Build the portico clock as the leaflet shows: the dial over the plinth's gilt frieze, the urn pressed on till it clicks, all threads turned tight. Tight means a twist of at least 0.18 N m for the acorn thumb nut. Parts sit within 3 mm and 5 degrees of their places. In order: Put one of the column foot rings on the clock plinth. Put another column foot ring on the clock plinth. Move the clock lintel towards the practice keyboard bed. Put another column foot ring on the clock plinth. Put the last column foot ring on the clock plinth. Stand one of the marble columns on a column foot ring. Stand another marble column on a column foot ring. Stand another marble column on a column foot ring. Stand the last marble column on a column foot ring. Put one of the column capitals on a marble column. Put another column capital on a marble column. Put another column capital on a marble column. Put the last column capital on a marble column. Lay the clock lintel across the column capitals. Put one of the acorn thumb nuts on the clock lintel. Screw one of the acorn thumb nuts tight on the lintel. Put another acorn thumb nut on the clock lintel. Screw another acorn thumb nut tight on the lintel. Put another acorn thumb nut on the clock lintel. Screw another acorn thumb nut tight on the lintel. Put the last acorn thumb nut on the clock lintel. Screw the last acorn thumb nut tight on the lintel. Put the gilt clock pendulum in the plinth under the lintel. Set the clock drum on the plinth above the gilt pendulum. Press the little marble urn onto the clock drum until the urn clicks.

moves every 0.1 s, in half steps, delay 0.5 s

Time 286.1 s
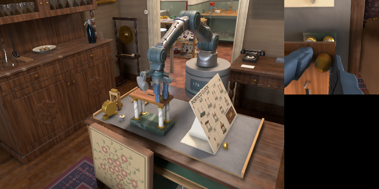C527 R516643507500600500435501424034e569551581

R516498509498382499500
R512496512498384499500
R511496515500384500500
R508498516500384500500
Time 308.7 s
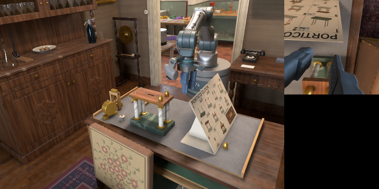C527 R553623486500600501429501430034e588547573

R565596473498492499500
R562602476498494499500
R559604479498494499500
R553604481498494499500
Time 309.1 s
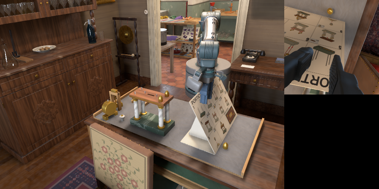C527 R573636476500600502441501420034e597554566

R550600484
R542588487498496499500
R534572490
R522548494
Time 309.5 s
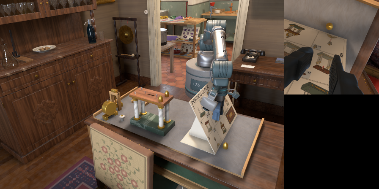C527 R586657470500600502445501416034e602566559

R513528499497500501500
R506510502
hold
hold
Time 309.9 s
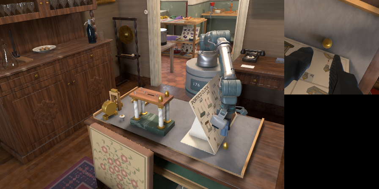C527 R595677467500600501448501415034e607578555

hold
hold
R498496506
hold
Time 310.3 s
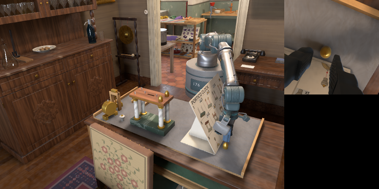C527 R596681466500600500448500415034e608581554

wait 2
R500502504
R500508504500502500500
R498516504500504500500
R499524502498504499500
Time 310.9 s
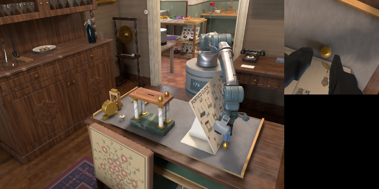C527 R596681466500600500448500415034e608580554

R500532504498504499500
R500534504
R500532504500502500500
R498530504
R500526504
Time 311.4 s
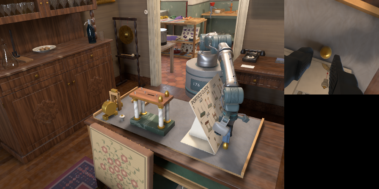C527 R596683466500600500446500416034e607583553

R500518504
R502512505
R501506507
hold
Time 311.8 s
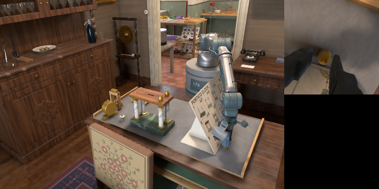C527 R596691466500600500445500417034e607588553

hold
R500498504
R500498504500500500466
hold
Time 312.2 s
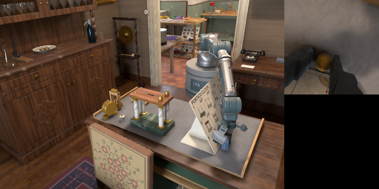C527 R596695466500600500445500417034e607590552

hold
hold
hold
hold
hold
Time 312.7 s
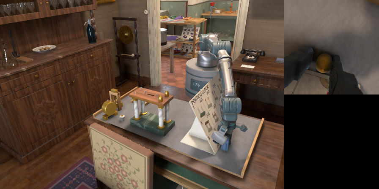C527 R596696467500600500445500417034e607590552

hold
R499492502
R498484504
R498466506500496500500
R496446509500492500500
R491422511501484498500
R488404514503476499500
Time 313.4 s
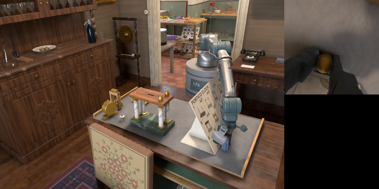C527 R596696467500600500445500417023e607590552

R482388518503466499500
R477382525504458500500
R469378528504452500500
R465380531504446500500
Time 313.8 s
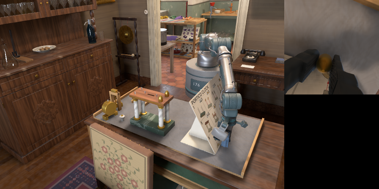C527 R596686467500600500450500414023e607582554

R462384534504442500500
R455388540504438500500
R449394544503434499500
R442400550503428499500
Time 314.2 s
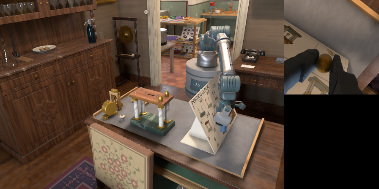C527 R591663471500600502476502403023e605566559

R433412557503424497500
R425424560502422496500
R418442568502420494500
R414456572502420494500
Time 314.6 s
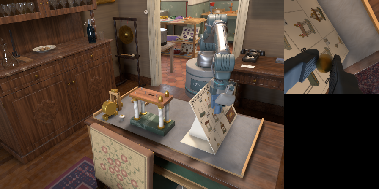C527 R582640478499600504520504402023e602552566

R408474575502420494500
R406486576500422494500
R404498579502424496500
R405504582502424496500
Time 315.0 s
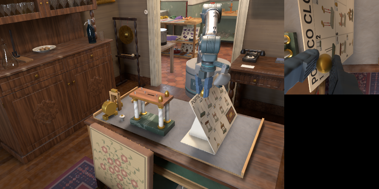C527 R567625490499600504569504428023e596540576

R408510581502424496500
R408514581502426496500
R406518580501426498500
R407518583498424499500
